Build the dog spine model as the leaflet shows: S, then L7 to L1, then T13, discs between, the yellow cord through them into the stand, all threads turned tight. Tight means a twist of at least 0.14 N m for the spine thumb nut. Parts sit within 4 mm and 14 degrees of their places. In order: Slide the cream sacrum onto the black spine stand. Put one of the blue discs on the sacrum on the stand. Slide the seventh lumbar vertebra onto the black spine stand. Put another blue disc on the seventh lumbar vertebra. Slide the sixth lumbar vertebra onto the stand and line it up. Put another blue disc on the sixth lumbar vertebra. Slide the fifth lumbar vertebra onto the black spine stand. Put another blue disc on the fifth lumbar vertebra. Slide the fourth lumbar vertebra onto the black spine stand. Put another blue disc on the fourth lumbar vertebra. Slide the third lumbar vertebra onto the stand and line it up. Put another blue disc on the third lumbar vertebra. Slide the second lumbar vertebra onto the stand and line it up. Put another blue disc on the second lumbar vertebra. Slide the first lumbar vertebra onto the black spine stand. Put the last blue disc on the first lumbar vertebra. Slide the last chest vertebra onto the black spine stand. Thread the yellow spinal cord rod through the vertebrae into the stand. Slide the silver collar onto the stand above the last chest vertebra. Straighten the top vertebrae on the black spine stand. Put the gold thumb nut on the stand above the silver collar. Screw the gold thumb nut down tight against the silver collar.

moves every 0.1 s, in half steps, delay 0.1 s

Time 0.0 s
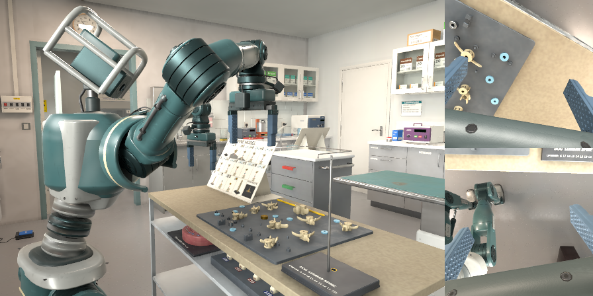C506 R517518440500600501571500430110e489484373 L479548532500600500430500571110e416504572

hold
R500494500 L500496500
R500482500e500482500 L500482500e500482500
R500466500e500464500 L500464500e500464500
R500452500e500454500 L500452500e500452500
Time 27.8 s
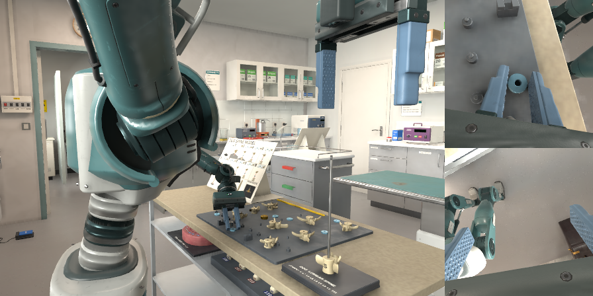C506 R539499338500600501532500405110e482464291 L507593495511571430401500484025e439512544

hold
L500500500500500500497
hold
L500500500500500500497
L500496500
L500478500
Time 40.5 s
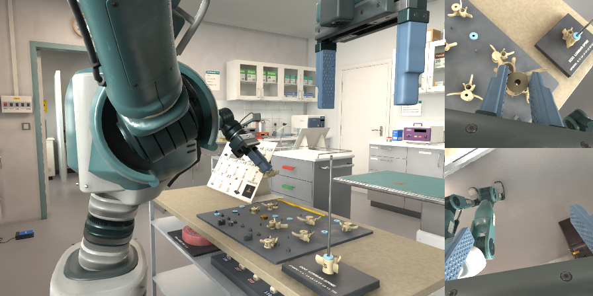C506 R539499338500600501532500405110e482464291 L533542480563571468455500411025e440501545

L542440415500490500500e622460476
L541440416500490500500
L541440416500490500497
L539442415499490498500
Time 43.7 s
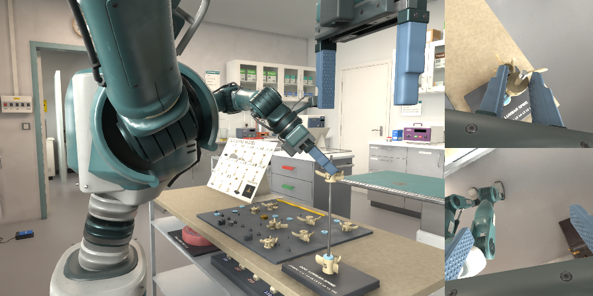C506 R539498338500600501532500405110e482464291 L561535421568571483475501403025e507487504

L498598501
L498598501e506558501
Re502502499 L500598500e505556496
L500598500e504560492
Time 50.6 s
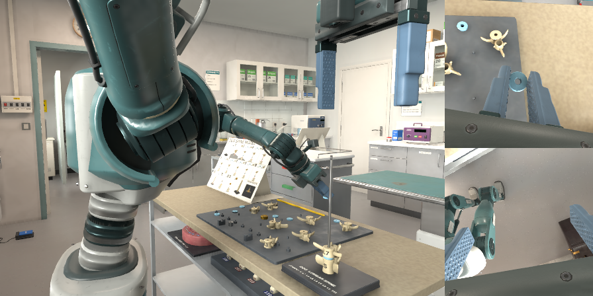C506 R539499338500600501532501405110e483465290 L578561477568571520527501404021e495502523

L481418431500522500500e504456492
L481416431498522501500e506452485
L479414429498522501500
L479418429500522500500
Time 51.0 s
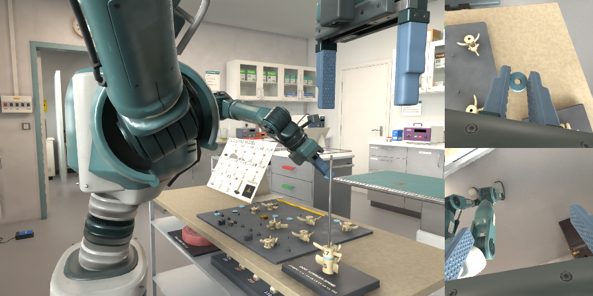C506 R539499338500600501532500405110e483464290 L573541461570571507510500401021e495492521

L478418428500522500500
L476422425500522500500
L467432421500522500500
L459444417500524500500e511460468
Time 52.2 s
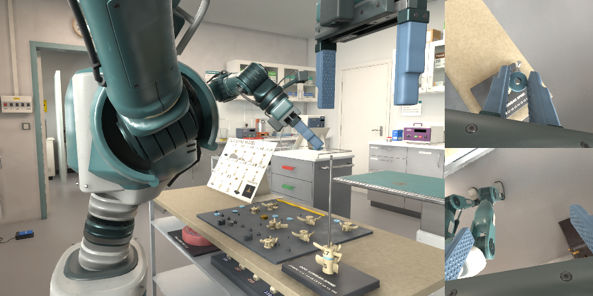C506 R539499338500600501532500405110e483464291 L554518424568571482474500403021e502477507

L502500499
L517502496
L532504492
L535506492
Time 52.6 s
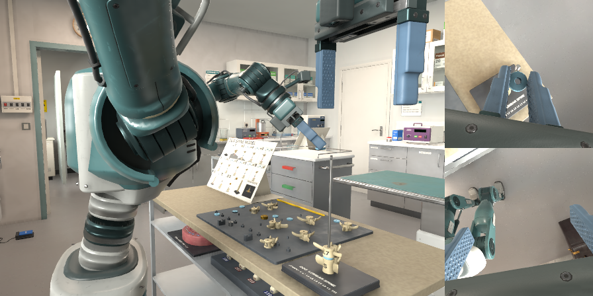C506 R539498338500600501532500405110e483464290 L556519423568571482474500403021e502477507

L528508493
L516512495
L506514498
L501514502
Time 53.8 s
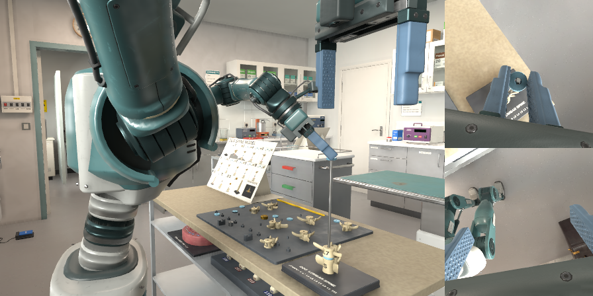C506 R539499338500600501532500405110e483464291 L561526422568571482474500403021e505480504

L500582500
L499590498
L499592498e512548496
L500590500e511546491
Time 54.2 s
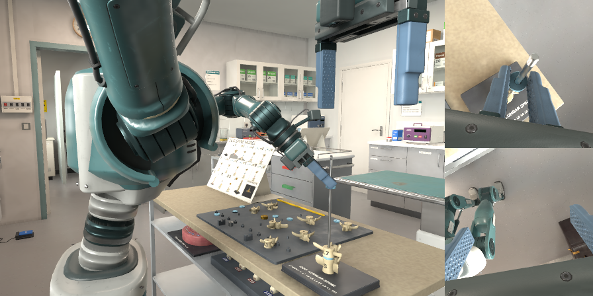C506 R539499338500600501532500405110e483465291 L561543421568571482474500403021e508490504

L500590500
L498592501
L498590501
L500578500e502550493
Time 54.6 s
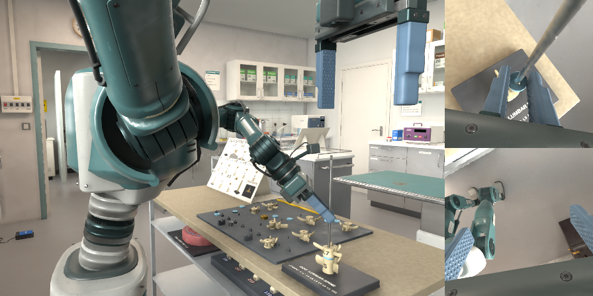C506 R539499338500600501532500405110e483464290 L561560421568571482474500403021e509501503

L499566498e502538490
L499546498
L500530500
L498514501500502500500
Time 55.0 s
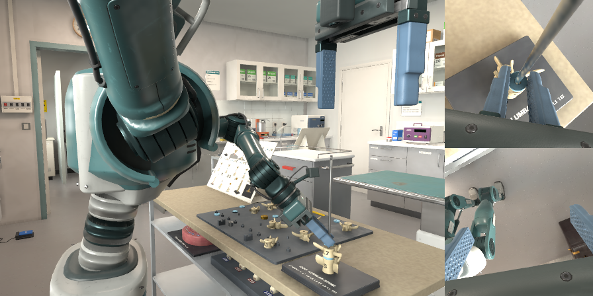C506 R539499338500600501532500405110e483465291 L561574421568571482474500403020e510510501

hold
hold
L500502500501500502512
hold
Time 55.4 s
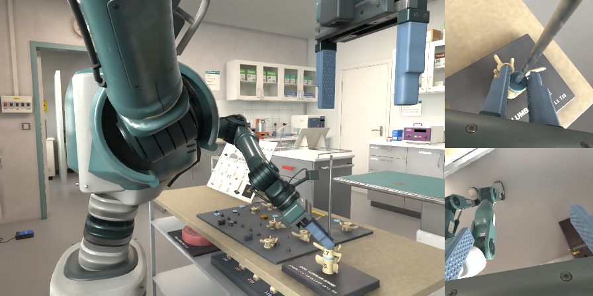C506 R539499338500600501532500405110e483465291 L561575421569570481473500404020e510511501

hold
hold
L497496500
L483482504
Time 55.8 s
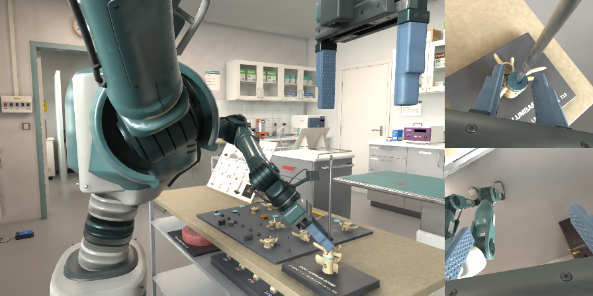C506 R539499338500600501532500405110e483465291 L561576421568571482473501404032e510511501

L464468513500498500509
L452464533500492500500e483478537
L446468554500484500500e477480544
L453482576500474500500e470490549
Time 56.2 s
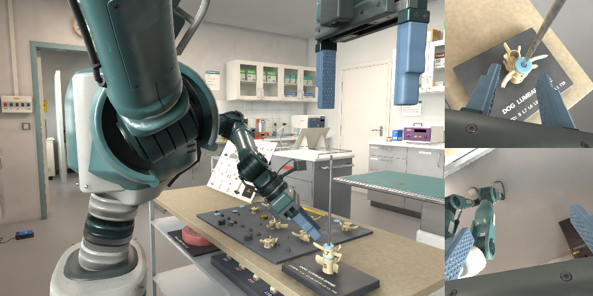C506 R539499338500600501532501405110e483465291 L553569426569571484477500403041e508508505

L461496592500466500500e466500548
L466506602500460500500e464508547
L470508601500460500500e461510547
L478508597501462502500e461508541
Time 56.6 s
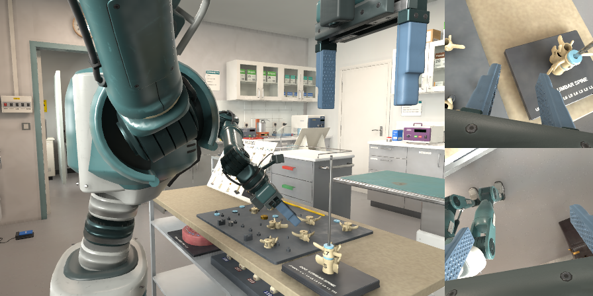C506 R539499338500600501532501405110e483465290 L545568445571571501502500400041e501508516

L489508596501462502500e463504537
L510506589500460500500e471502528
L529502584500460500500e481498518
L550498578502462499500e494496505
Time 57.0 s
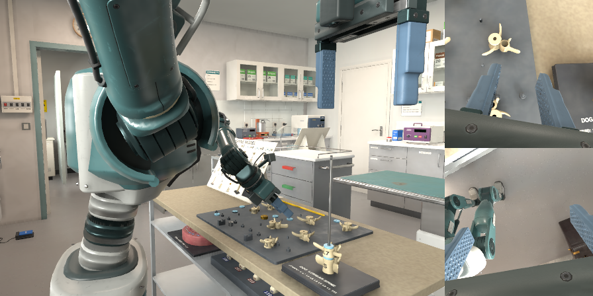C506 R539498338500600501532500405110e483465290 L544569465567571521530500405041e493509524

L564498574502462499500e503496497
L570496572500462500500
L571498569500462500500
L570498572500462500500
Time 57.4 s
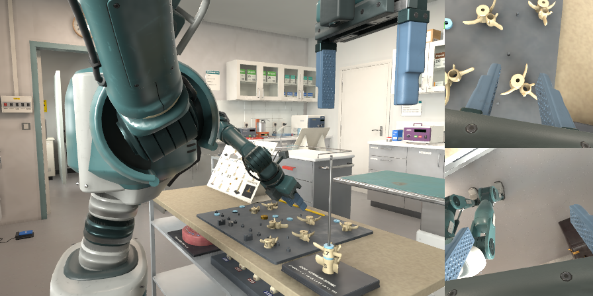C506 R539499338500600501532500405110e483464290 L558569481559571539555500416041e493508524

L566500573500462500500
L560500575500462500500
L554504577500462500500e521500478
L538510582502462499500
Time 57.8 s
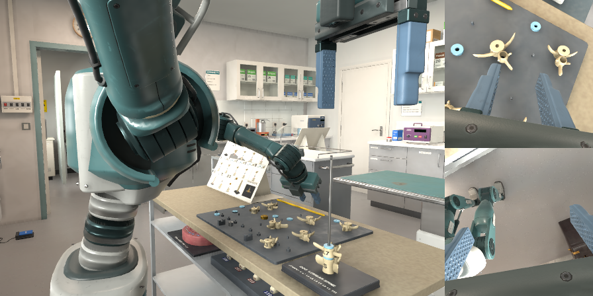C506 R539499338500600501532500405110e483464290 L572569496545571554576501435041e497509520

L522518585502464499500
L506538572500468500500
L501554556500472500500
L498558530502480499500
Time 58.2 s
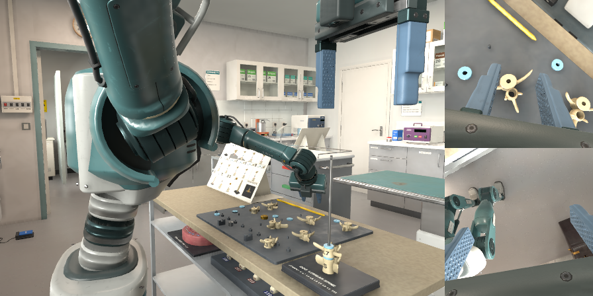C506 R539498338500600501532500405110e483465291 L576575512530571564590501457041e499512517

L499550511502488499500
L498530501500494500500
hold
hold
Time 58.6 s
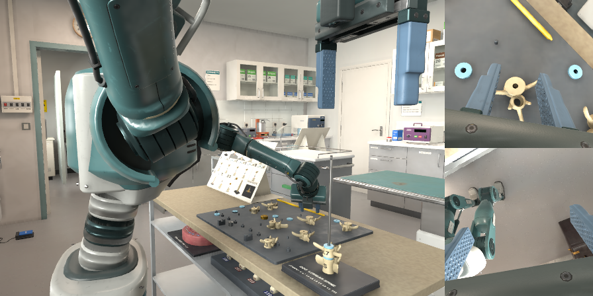C506 R539499338500600501532500405110e483465291 L576584515525571566593501464041e501518514

hold
L501512502500500500497
L501526502
L500530500500502500497
L499520498
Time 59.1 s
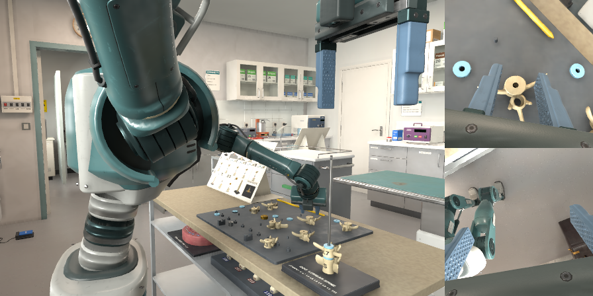C506 R539499338500600501532500405110e483465291 L576586515525571566594501465038e501519513

L500510500
hold
hold
L499500498500500500497
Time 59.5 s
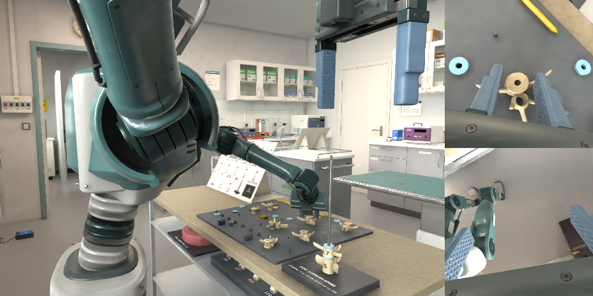C506 R539499338500600501532500405110e483465291 L576589515525571566593501464036e501521512

hold
L500500500500500500497
hold
L500500500500500500497
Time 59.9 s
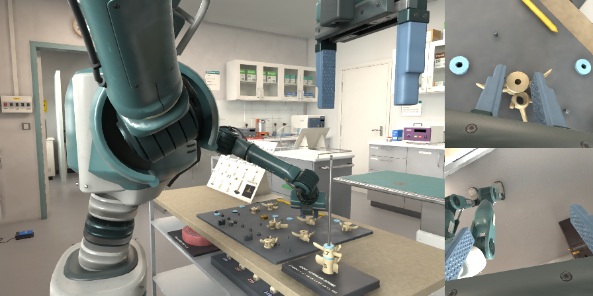C506 R539499338500600501532500405110e483465291 L576589515525570566593501464030e501521512

hold
L500500500500500500497
hold
L500500500500500500497
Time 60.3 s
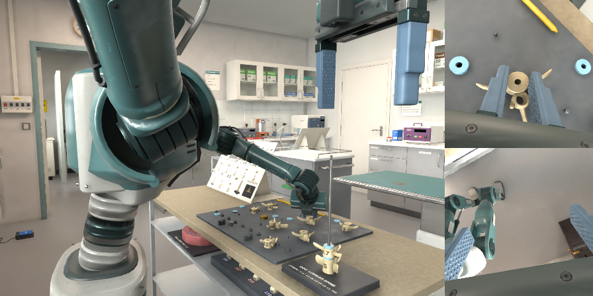C506 R539499338500600501532500405110e483465291 L576589515525570566593501464024e501521512

hold
L500496500500500500497
L500476500
L502452499500500500497
L507428492500508500500
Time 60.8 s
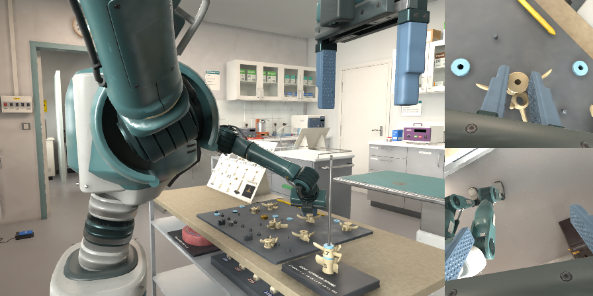C506 R539499338500600501532500405110e483465291 L576587515525571566593501464023e501520513

L510418484500516500500
L514422473500526500500
L519436467500532500500e493458516
L523446461500536500500
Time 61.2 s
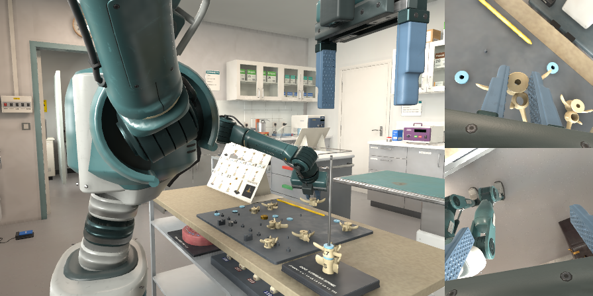C506 R539499338500600501532500405110e483465291 L578570511534571562587501451023e499512517

L523454461500538500500
L522460460500538500500
L520462461500536500500
L520462461500538500500
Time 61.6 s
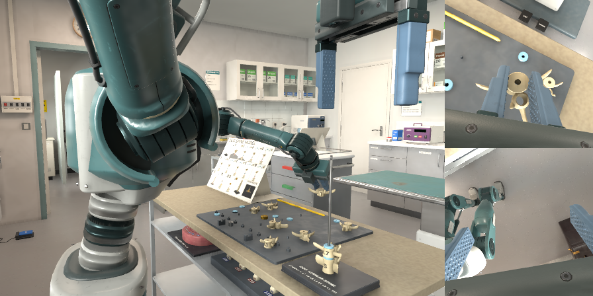C506 R539499338500600501532500405110e483465290 L583560502550571550570501429023e497505520

L519462459500538500500
L516462459500538500500
L510464458500538500500
L507462458500538500500e489474509
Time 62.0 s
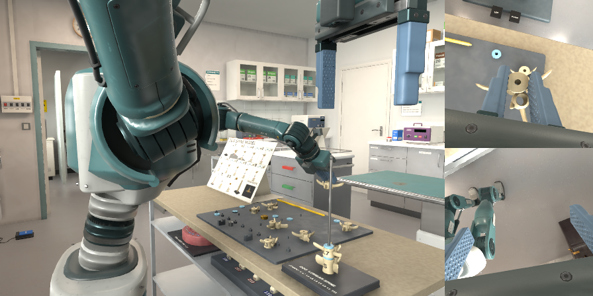C506 R539499338500600501532500405110e483465290 L586553494561571535548501412023e495501522

L506462457500538500500
L505464458500538500500
L502464458499538498500
L499466457500538500500
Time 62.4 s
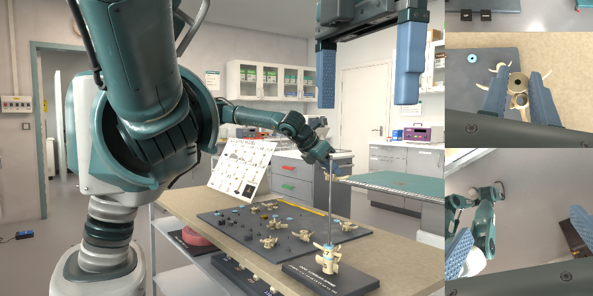C506 R539498338500600501532501405110e483465291 L587546486568571519525501403023e493497524

L496466457500538500500
L494466454498538501500
L491468453498538501500
L488466456500538500500
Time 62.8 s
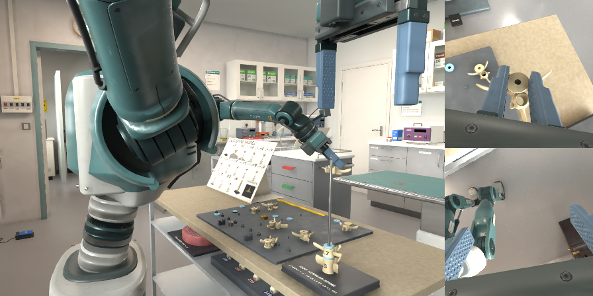C506 R539499338500600501532500405110e483465291 L586538475570571496494501400023e490494526

L485468456500538500500e491482505
L484468454500538500500
L481468454500536500500
L479470455500536500500
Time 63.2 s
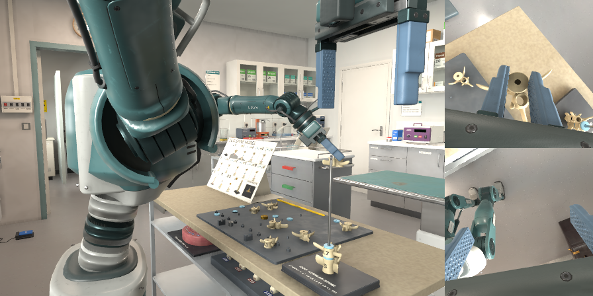C506 R539499338500600501532500405110e483465291 L583531466566571478467501406023e489491527

L478470453500538500500
L477470455500538500500
L475470453498538501500
L475470453498538501500
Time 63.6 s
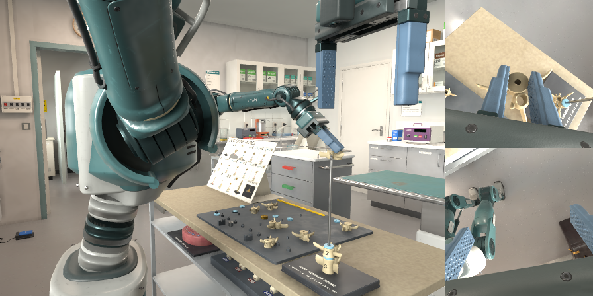C506 R539499338500600501532500405110e483465291 L578525457559571462445501416023e489491527

L475470453500540500500
L475470453500540500500
L475472453500538500500
L475476453500538500500
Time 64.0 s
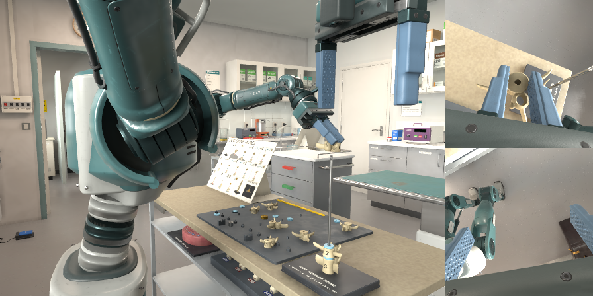C506 R539499338500600501532500405110e483465291 L572518446543572445422500438023e491491525

L472480456500538500500
L468486454500538500500
L464492455500538500500
L462498456500536500500
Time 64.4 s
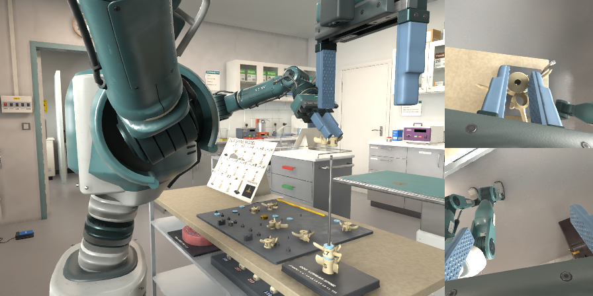C506 R539499338500600501532500405110e483465291 L566514436527572435408500462023e496493521

L462502459500536500500
L471502467500528500500
L478504476498520501500e510502490
L488502489498510501500
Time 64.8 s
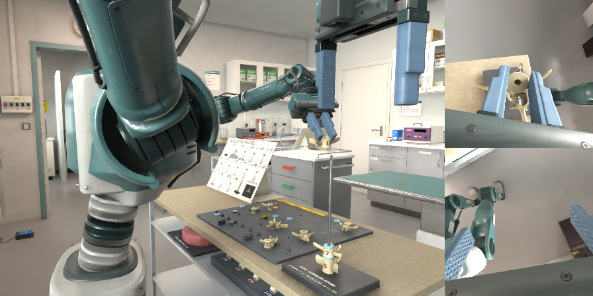C506 R539499338500600501532500405110e483465291 L559514428511571431401500484023e500495517

L496500495500504500500
L500500500
hold
hold
hold
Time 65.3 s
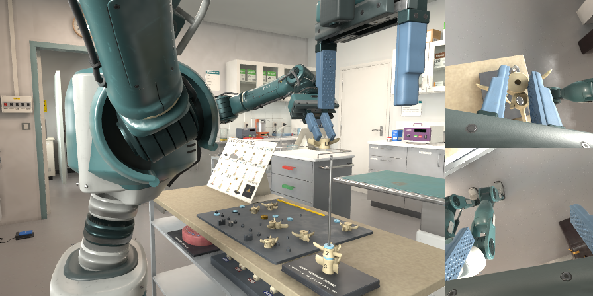C506 R539499338500600501532500405110e483465290 L558514428509571430401500487023e500495516

L505502483500498500500
L508502465
L510506461500498500500
L509510470
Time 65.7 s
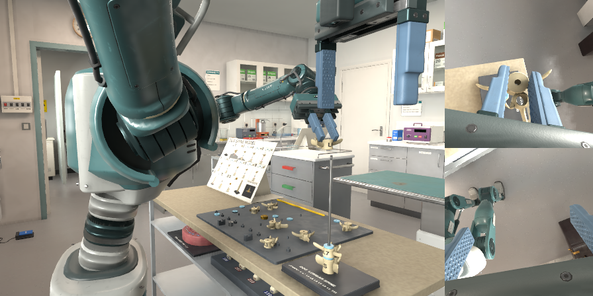C506 R539499338500600501532500405110e483465291 L559515423509571430401500487023e502494514

L503512485500498500500
L501514494
L500514500
L501514502
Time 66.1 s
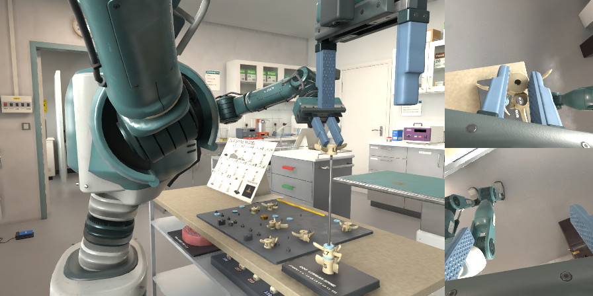C506 R539499338500600501532500405110e483465291 L560518420510571431401500485023e504495512

hold
hold
hold
L500520500
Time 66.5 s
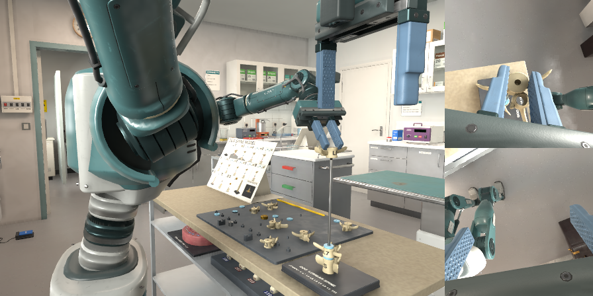C506 R539499338500600501532500405110e483465291 L560519420510571431401500485023e504496512

L500542500
L500566500
L500580500
L500588500
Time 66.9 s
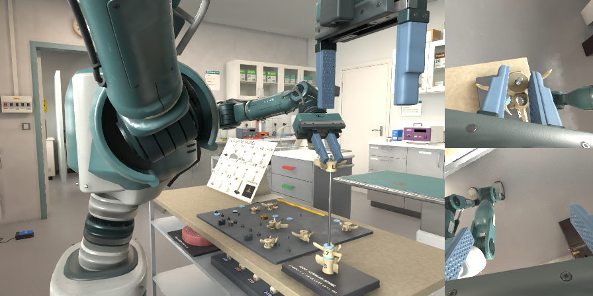C506 R539499338500600501532500405110e483465291 L560529420510571431401500485023e503500513

L500590500
L500588500
L500588500
L500590500e494536499
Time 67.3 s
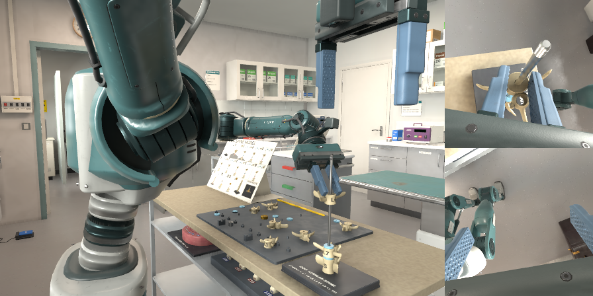C506 R539499338500600501532500405110e483465290 L560548420510571430401500486023e503510513

L500588500e496536495
L500576500
L500566500
L500546500
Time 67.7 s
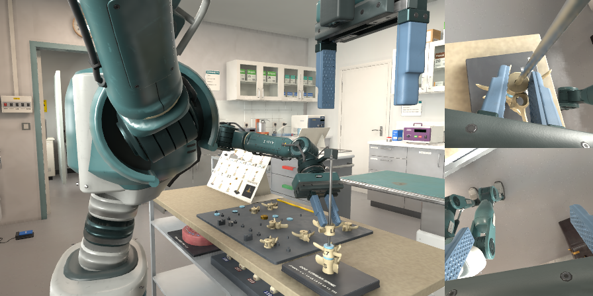C506 R539499338500600501532500405110e483465291 L560565420510571430401500486023e502518512

L500528500500500500511
L500512500
hold
hold
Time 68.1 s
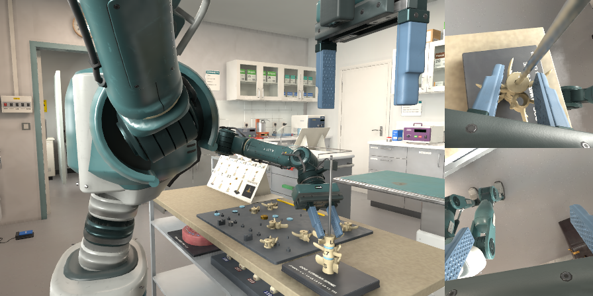C506 R539499338500600501532500405110e483465291 L560570420510571430401500486034e501522511

L498498501
L500488500500496500500
L500478500500490500500
L502482499500478500500
L503494500502468499500
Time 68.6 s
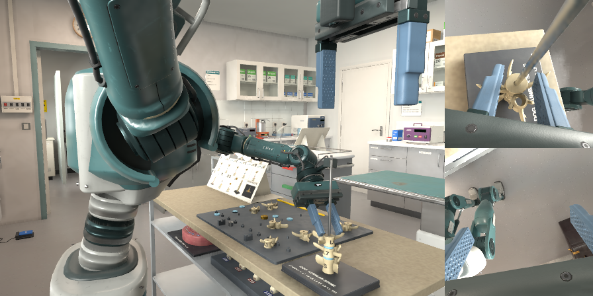C506 R539499338500600501532500405110e483465291 L560569420511571430401500484034e501520512

L501500502500462500500
L501498502500462500500
L501500502500462500500
L501500502500460500500
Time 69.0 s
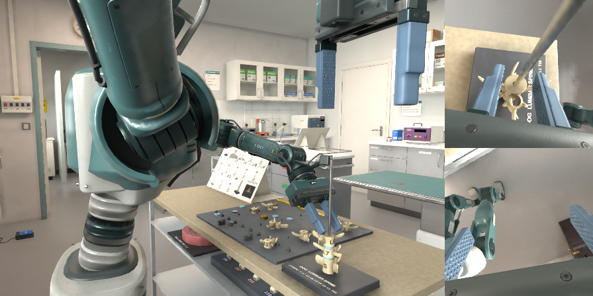C506 R539499338500600501532500405110e483465291 L560567420530571436409500458034e500515515

L501500502498460501500
L503500500498460501500
L503502500500462500500
L503500500500464500500
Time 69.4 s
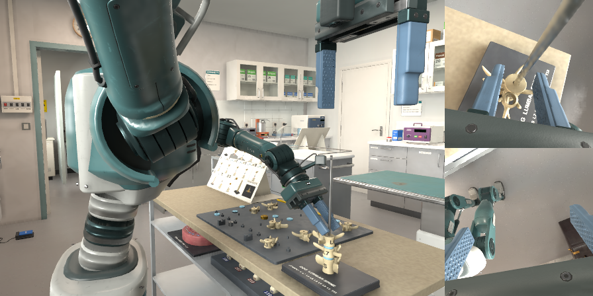C506 R539499338500600501532500405110e483465291 L560567420546571447425500434034e500516515

L501510502500474500500
L500520500500486500500
L501516502
L501506502
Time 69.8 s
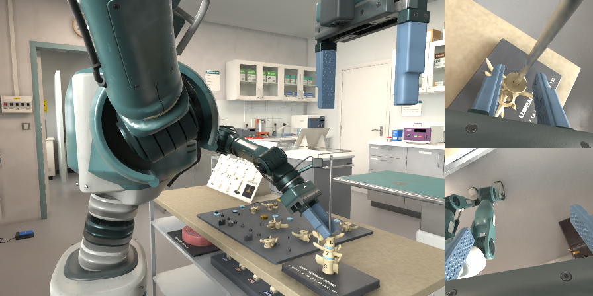C506 R539499338500600501532500405110e483465291 L561569420556571457439500421034e500522513

hold
L500500500500500500497
hold
L500500500500500500497
